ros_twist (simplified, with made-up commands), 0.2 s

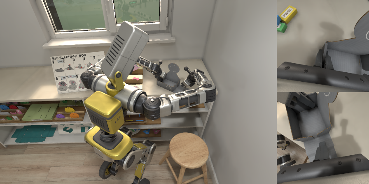R 574 -179 48, 22 51 -83, 96 -24 11, 0. L 607 13 25, 59 -5 -80, -9 -100 0, 6. Base. Camera -441 -516 923, 59 45 -67, 57 -82 -5

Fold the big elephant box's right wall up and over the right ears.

right_twist: {linear: {x: -0.030, y: -0.088, z: 0.015}, angular: {x: 0.25, y: 0.59, z: -1.05}}
right_gripper: {position: 0.000}
left_twist: {linear: {x: 0.000, y: 0.000, z: 0.000}, angular: {x: 0.00, y: 0.00, z: 0.00}}
left_gripper: {position: 0.000}
cmd_vel: {linear: {x: 0.000, y: 0.000}, angular: {z: 0.00}}
